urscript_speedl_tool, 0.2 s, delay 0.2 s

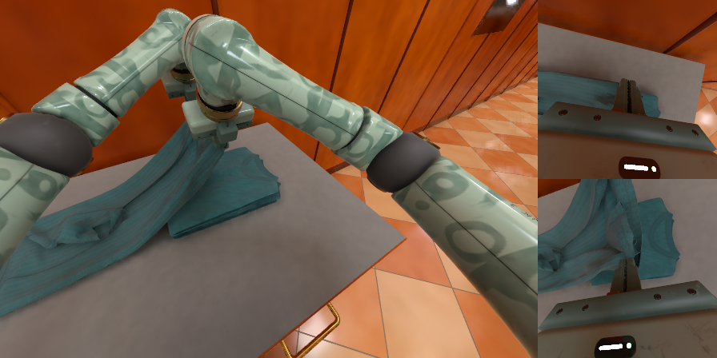R -113 229 349, -26 86 45, 87 1 49, 2. L -232 229 541, -26 85 46, 87 0 50, 3. Base. Head 0 45. Camera 1219, 0 71 71, 100 0 0

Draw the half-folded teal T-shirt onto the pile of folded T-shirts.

speedl(in_tool([0.000, 0.000, 0.000, 0.00, 0.00, 0.00]), a=5) # right
rq_move(255) # right
speedl(in_tool([0.000, 0.000, 0.000, 0.00, 0.00, 0.00]), a=5) # left
rq_move(255) # left
set_base([0.027, -0.055, 0.00])
set_head([0.00, 0.00])
